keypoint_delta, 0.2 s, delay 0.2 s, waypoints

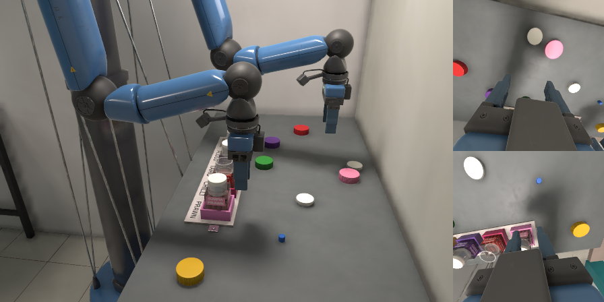R 25 414 676, -1 100 1, -17 1 -99, 36. L 287 399 946, 0 100 0, -16 0 -99, 72. Base. Camera 541, -1 45 89, 100 2 0

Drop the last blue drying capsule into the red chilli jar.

R537508474501501499502500499 L500500501500499498499500498 B500500500
